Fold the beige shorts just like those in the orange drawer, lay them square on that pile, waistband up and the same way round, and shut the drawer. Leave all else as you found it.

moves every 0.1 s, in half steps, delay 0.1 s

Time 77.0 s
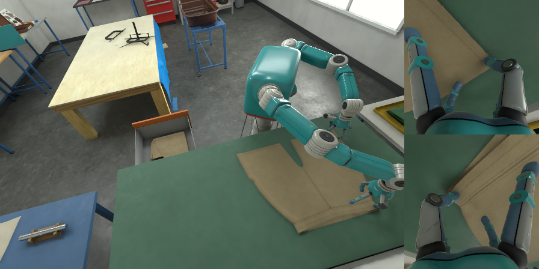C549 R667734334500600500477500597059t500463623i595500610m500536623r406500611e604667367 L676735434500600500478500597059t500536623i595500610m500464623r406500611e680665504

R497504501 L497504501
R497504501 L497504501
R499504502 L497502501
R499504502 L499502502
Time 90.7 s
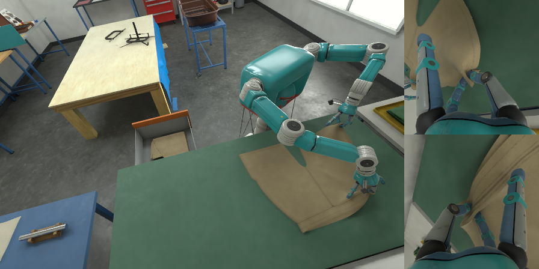C549 R663723339535590474483534593001t500494623i584500618m500508622r425500622e580668387 L669711429479594473472520594001t500499621i585500618m500485622r417500619e723651501

hold
hold
hold
hold
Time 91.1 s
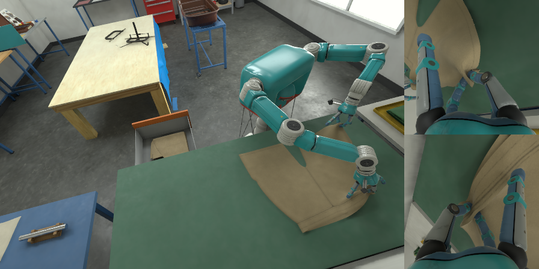C549 R663723339535590474483534593001t500494623i584500618m500508622r425500622e580668387 L669711429479594473472521594001t500499621i585500618m500485622r417500619e723651501

hold
R488486500498500498500 L484480498502502498500
R480476498498500496500 L468462495506502498500
R474472494498500496500 L458454493506502498500
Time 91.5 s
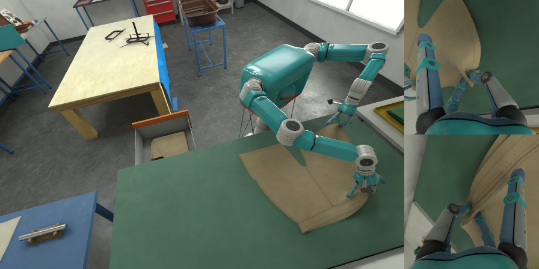C549 R661721339535589473484535592001t500494623i584500618m500508622r425500622e579667386 L667708429480594474473520594001t500499621i585500618m500485622r417500619e722651500

R476472496498500496500 L460456495506502498500
R478472498496500496500 L464456495506504498500
R476470498 L460456495506504496500
R474470496498500496500 L460456495506502496500
